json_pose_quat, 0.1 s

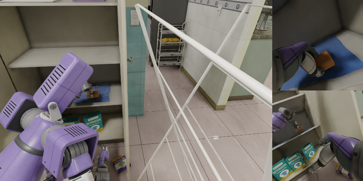R 373 -19 415, 7 91 -41, 98 3 22, 93, tips 15 -7 124, 21 101 125, 4 101 125, -12 102 121. L 680 353 568, 21 9 -97, -61 -77 -20, 48, tips 16 -14 124, 21 -76 125, 4 -77 125, -13 -78 122. Camera -21 -641 1342, 68 51 -54, 60 -80 1
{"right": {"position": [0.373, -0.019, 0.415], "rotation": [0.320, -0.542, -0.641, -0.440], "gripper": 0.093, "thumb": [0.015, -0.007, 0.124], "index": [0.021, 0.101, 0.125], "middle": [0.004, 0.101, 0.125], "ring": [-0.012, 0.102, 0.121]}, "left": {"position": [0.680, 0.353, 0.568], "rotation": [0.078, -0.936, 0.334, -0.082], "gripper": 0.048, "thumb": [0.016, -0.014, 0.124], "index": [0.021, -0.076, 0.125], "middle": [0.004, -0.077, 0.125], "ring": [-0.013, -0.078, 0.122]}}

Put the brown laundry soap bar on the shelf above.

{"right": {"gripper": 0.094, "thumb": [0.014, -0.007, 0.124], "ring": [-0.012, 0.102, 0.122]}, "left": {"position": [0.669, 0.315, 0.598], "rotation": [0.081, -0.909, 0.388, -0.128], "gripper": 0.033, "thumb": [0.016, -0.036, 0.121], "index": [0.021, -0.064, 0.123], "middle": [0.004, -0.070, 0.124], "ring": [-0.012, -0.075, 0.122]}}
